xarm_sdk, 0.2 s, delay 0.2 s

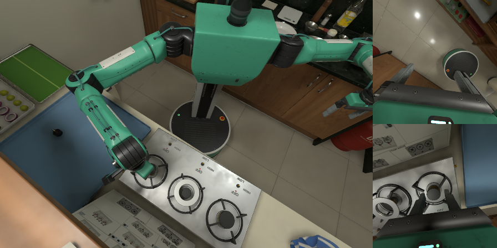R 592 -320 170, 0 -1 -100, -55 -83 1, 50. L 312 504 245, 0 0 -100, 0 -100 0, 110. Base. Camera 726 -187 833, -46 4 -89, -6 100 7
right.set_servo_cartesian([592.2, -320.3, 169.9, 179.6, -0.6, -33.6])
right.set_gripper_position(385)
left.set_servo_cartesian([312.1, 504.3, 245.0, 180.0, 0.1, 0.0])
left.set_gripper_position(850)
base.move(0.0, 0.0, 0.0)

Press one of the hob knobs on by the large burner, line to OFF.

right.set_servo_cartesian([554.7, -421.1, 166.8, 179.5, -0.3, -36.7])
